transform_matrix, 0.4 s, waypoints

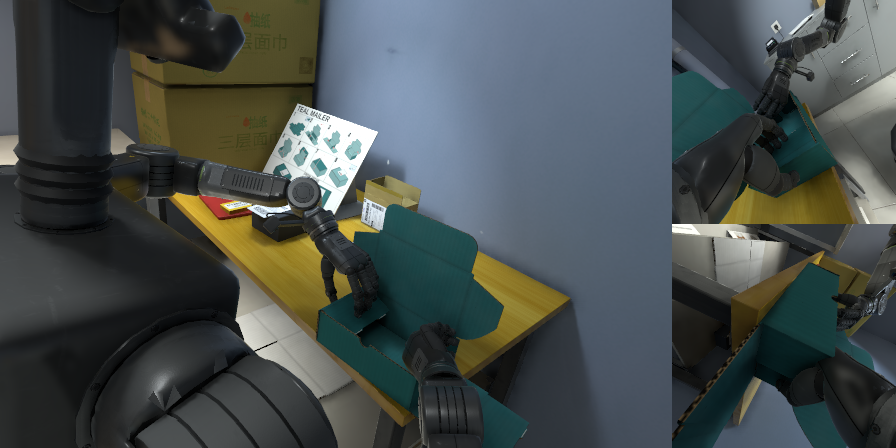R 533 -168 50, 94 -9 -32, 9 100 -3, 0, tips 15 43 123, 22 55 126, 6 53 126, -11 43 120, -28 49 109. L 488 28 67, -1 -25 -97, 4 97 -25, 47, tips 15 -18 124, 21 -82 126, 4 -77 125, -12 -76 122, -28 -79 109. Base. Camera -44 -362 549, 70 57 -43, 67 -74 10
right matrix: -0.324 0.086 0.942 0.533 -0.004 0.996 -0.092 -0.168 -0.946 -0.033 -0.323 0.050; gripper: 0.000; thumb: 0.015 0.043 0.123; index: 0.022 0.055 0.126; middle: 0.006 0.053 0.126; ring: -0.011 0.043 0.120; little: -0.028 0.049 0.109
left matrix: -0.999 0.039 -0.008 0.488 0.040 0.968 -0.248 0.028 -0.002 -0.248 -0.969 0.067; gripper: 0.047; thumb: 0.015 -0.018 0.124; index: 0.021 -0.082 0.126; middle: 0.004 -0.077 0.125; ring: -0.012 -0.076 0.122; little: -0.028 -0.079 0.109
base: 0.000 0.000 0.000

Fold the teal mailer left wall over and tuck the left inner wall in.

right matrix: -0.295 0.086 0.952 0.532 -0.009 0.996 -0.093 -0.168 -0.955 -0.036 -0.293 0.041; thumb: 0.020 0.076 0.103; index: 0.019 0.033 0.115; middle: 0.005 0.042 0.120; ring: -0.011 0.043 0.119; little: -0.028 0.050 0.109
left matrix: -0.999 0.039 -0.007 0.488 0.040 0.969 -0.242 0.029 -0.003 -0.242 -0.970 0.064; gripper: 0.044; index: 0.021 -0.076 0.125; middle: 0.004 -0.075 0.125
